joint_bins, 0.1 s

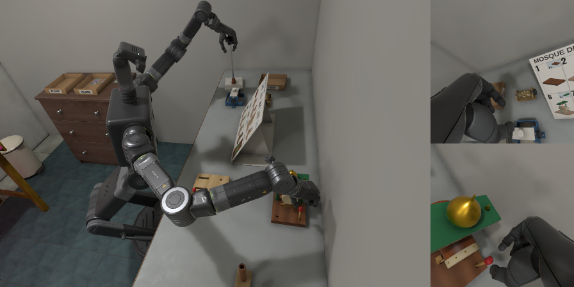R joints 90 70 -72 71 87 -62 -5, 579 -519 127, 0 1 -100, 100 8 0, 15, tips 15 26 125, 15 67 126, 7 44 74, -10 41 66, -21 39 59. L joints 114 46 -59 85 75 -105 34, 540 281 383, 0 0 -100, -100 1 0, 16, tips 15 -25 124, 15 -69 126, 6 -43 74, -10 -40 66, -21 -39 60. Torso joints 212. Base. Camera 257 -1026 925, 8 75 -66, 97 -20 -12

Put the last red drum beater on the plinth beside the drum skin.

129 131 130 134 132 125 123 42 128 128 128 128 129 128 128 128 128 128 128 128 128 128 128 128 128 128 128 128 128 128 42 128 128 128 128 128 128 128 128 128 128 128 128 128 128 128 128 128 128 128
